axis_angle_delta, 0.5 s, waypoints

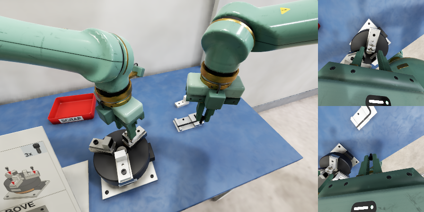R 395 -115 200, 0 0 -100, -10 -100 0, 11. L 369 92 176, 0 0 -100, -65 -76 -1, 39. Base. Camera 148 1 508, 68 1 -74, 1 -100 0

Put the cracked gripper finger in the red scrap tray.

right position: 0.0 0.0 0.0; gripper: 0.0
left position: -0.2 -0.1 -4.3; rotation: -0.81 0.44 0.39 0.5
base: 0.0 0.0 0.0
